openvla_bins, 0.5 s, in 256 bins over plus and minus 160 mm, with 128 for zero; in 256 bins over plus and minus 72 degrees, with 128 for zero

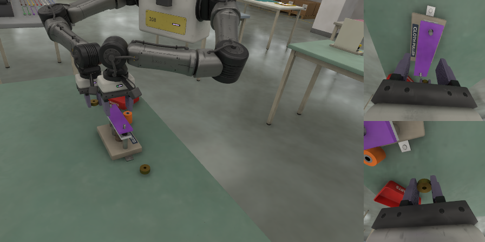R -320 -71 888, -10 83 55, -86 21 -47, 28. L -197 -41 751, -9 83 55, -85 22 -47, 59. Base. Camera 539, 9 -83 -55

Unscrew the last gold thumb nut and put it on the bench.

115 159 159 128 128 128 1 126 128 131 128 128 128 160 128 128 128
